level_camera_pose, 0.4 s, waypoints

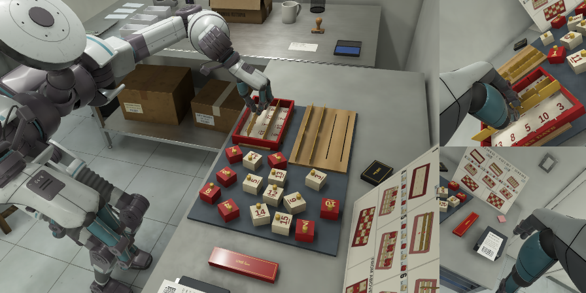R -259 481 345, -1 100 0, 93 1 -36, 119, tips 21 -14 152, 30 130 154, 6 130 155. L 61 683 985, 11 99 1, -91 9 41, 0, tips 22 -48 153, 34 -67 154, 9 -66 155. Base. Camera 765, -6 65 76, 100 9 0
R435620336499600500593501464119t500500500i500500500m500500500 L515671496511599501409509541000t500500500i500500500m500500500 B500500500

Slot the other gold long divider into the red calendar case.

Lt501494499i499503499m500503499
